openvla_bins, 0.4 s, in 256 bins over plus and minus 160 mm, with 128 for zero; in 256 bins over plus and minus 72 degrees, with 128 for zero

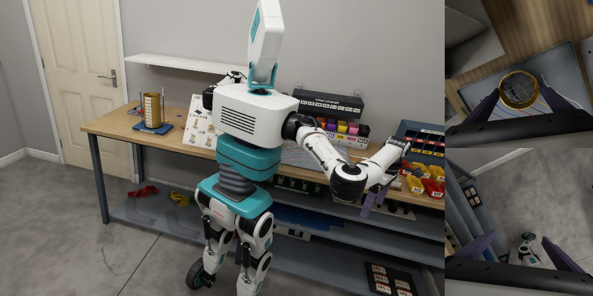R 562 224 1032, -7 89 46, -75 26 -61, 128. L 321 -47 1648, -7 88 47, 54 -36 76, 105. Base. Camera 750, 7 -88 -46

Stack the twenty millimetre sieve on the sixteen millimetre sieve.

128 128 128 128 128 128 255 129 116 122 128 128 128 186 128 128 128
